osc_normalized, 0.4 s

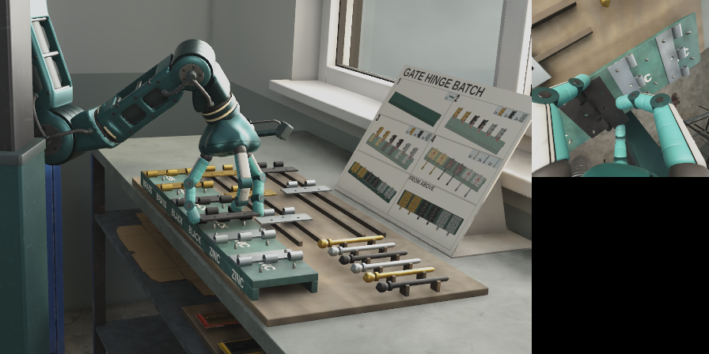R 3 -403 76, -30 -16 -94, -82 55 17, 68, tips 0 -58 152, 2 1 139, -58 34 152. Base. Camera -1248 -491 476, 96 3 -26, 5 -100 5

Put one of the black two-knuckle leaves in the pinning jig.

[0.001, -0.001, -0.053, 0.000, 0.000, 0.000, 0.28, 0.000, 0.000, 0.000, 0.000, 0.000, 0.000, 0.000, 0.000, -0.006, 0.000, 0.000, 0.000]
